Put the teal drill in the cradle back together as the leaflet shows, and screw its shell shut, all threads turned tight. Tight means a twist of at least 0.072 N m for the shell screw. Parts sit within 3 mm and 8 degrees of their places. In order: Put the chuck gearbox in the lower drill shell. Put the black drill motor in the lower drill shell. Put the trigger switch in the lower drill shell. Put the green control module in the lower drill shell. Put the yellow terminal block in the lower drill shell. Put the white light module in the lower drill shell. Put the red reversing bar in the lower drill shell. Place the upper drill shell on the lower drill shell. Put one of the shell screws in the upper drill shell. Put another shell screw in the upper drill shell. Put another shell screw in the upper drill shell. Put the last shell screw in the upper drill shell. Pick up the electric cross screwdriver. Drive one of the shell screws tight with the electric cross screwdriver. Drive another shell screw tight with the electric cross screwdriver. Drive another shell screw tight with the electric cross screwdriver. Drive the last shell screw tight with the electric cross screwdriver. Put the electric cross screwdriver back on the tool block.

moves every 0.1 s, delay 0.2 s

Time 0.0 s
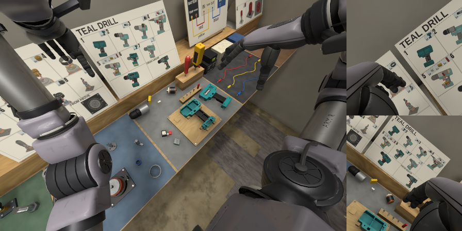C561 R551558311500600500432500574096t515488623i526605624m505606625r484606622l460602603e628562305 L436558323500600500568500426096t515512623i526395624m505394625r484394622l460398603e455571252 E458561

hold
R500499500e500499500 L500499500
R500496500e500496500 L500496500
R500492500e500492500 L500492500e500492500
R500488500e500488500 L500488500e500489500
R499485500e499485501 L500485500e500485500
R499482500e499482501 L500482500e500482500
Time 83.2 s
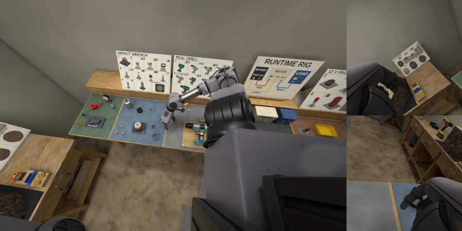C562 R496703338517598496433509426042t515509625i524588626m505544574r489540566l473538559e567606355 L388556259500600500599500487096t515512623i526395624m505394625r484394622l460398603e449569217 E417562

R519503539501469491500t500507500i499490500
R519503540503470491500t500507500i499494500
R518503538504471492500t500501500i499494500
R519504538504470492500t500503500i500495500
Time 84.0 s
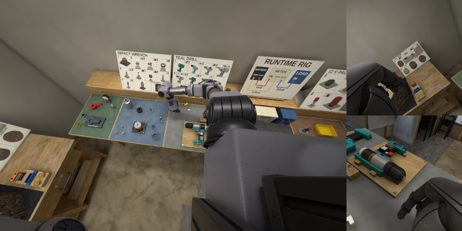C562 R512705373530592525517521404017t515524625i522568626m505544574r489540566l473538559e552622349 L388556259500600500599500487096t515512623i526395624m505394625r484394622l460398603e449569217 E417562

R510502518504485497500i500501500
R507501513503489498500
R504501507502494499500
hold
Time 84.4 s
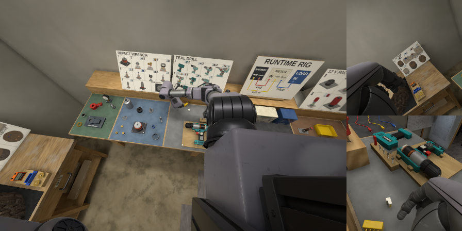C562 R518706385526588539545525414016t515525624i522568626m505544574r489540566l473538559e552625346 L388556259500600500599500487096t515512623i526395624m505394625r484394622l460398603e449569217 E417562

hold
hold
hold
hold
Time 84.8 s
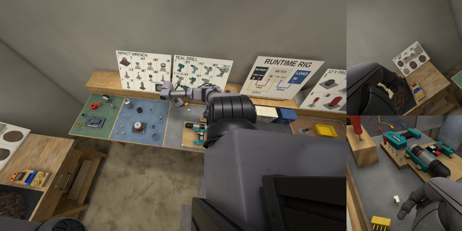C562 R519706387524587542550526417017t515525624i522569626m505544574r489540566l473538559e552626346 L388556259500600500599500487096t515512623i526395624m505394625r484394622l460398603e449569217 E417562

R501500500
hold
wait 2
R509508504
R517515507
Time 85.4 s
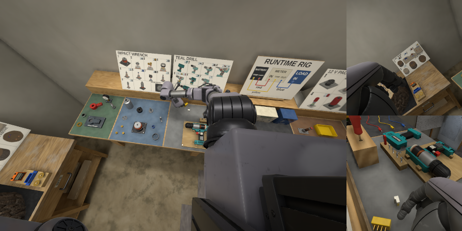C562 R519706387524587542550526417017t515525624i522569626m505544574r489540566l473538559e552625346 L388556259500600500599500487096t515512623i526395624m505394625r484394622l460398603e449569217 E417562

R520518507
R517517507
R513517505
R507516502
